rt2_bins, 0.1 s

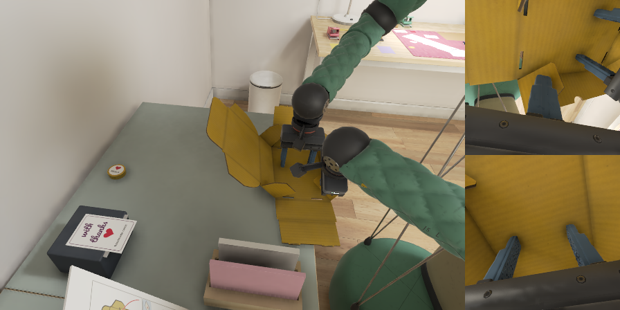R 531 -45 765, 0 0 -100, 100 2 0, 65. L 468 59 807, -5 -47 -88, 4 -88 47, 0. Base. Camera 637 595 1328, 10 -75 -65, -99 -14 2

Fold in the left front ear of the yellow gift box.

0 128 128 128 128 128 128 104 128 138 135 127 127 128 255 128 128 128
